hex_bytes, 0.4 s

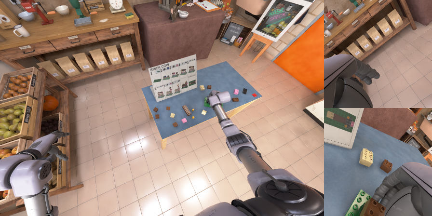R 419 796 505, 0 100 1, 24 -1 97, 26, tips 15 26 124, 22 66 125, 5 66 125, -12 43 56, -28 40 51. L -456 535 80, 0 100 0, 39 0 -92, 96, tips 15 12 123, 26 -105 124, 5 -106 125, -16 -106 122, -40 -102 103. Base. Head -23 62. Camera 843, 0 88 47, 100 0 0

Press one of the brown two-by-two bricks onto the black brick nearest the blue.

7DB813801800800800E3A800800800800800800800800800800800800800800800800800800800800800000800800800800800800800800800800800800800800800800800800800800
